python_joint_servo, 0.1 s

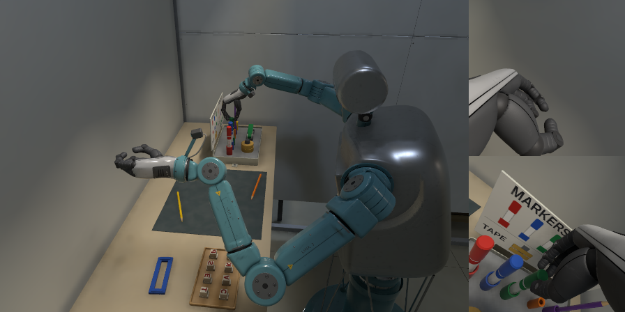R joints 99 60 -68 87 69 -72 25, 652 -389 161, 1 -1 -100, 100 1 1, 18, tips 15 30 125, 22 64 125, 4 62 125. L joints 60 34 -15 114 0 -65 128, 696 310 358, 90 -43 6, -43 -90 2, 7, tips 18 -31 106, 18 -63 108, 6 -44 74. Torso joints 158. Base. Camera 213 941 776, 27 -82 -50, -95 -30 -1
right.servo_j([1.726, 1.052, -1.180, 1.511, 1.209, -1.255, 0.431])
right.gripper.move(0.018)
right.move_thumb(0.015, 0.030, 0.125)
right.move_index(0.022, 0.064, 0.125)
right.move_middle(0.004, 0.062, 0.125)
left.servo_j([1.052, 0.595, -0.261, 1.990, 0.002, -1.133, 2.226])
left.gripper.move(0.007)
left.move_thumb(0.018, -0.031, 0.106)
left.move_index(0.018, -0.063, 0.108)
left.move_middle(0.006, -0.044, 0.074)
torso.move(0.158)
base.move(0.000, 0.000, 0.000)

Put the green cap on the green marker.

right.servo_j([1.749, 1.049, -1.163, 1.501, 1.232, -1.290, 0.419])
right.gripper.move(0.030)
right.move_thumb(0.015, 0.024, 0.125)
right.move_index(0.022, 0.070, 0.125)
right.move_middle(0.004, 0.069, 0.125)
left.move_thumb(0.018, -0.031, 0.107)
